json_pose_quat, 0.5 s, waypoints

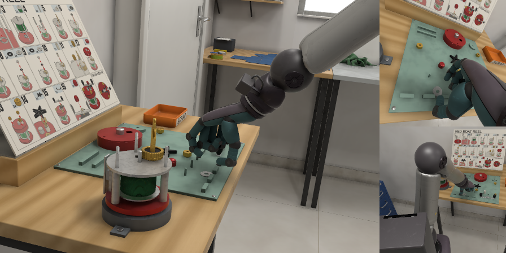R 464 -228 24, 15 12 -98, 73 -68 2, 21, tips 17 21 107, 17 72 107, 6 43 74, -10 41 66, -21 39 60. Base. Camera 588 554 339, -10 -95 -29, -99 8 8
{"arm": {"position": [0.464, -0.228, 0.024], "rotation": [0.026, -0.912, -0.398, -0.091], "gripper": 0.021, "thumb": [0.017, 0.021, 0.107], "index": [0.017, 0.072, 0.107], "middle": [0.006, 0.043, 0.074], "ring": [-0.010, 0.041, 0.066], "little": [-0.021, 0.039, 0.060]}, "base": [0.000, 0.000, 0.000]}

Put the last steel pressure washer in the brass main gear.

{"arm": {"position": [0.464, -0.229, 0.023], "rotation": [0.066, -0.847, -0.517, -0.107], "index": [0.016, 0.072, 0.107]}}
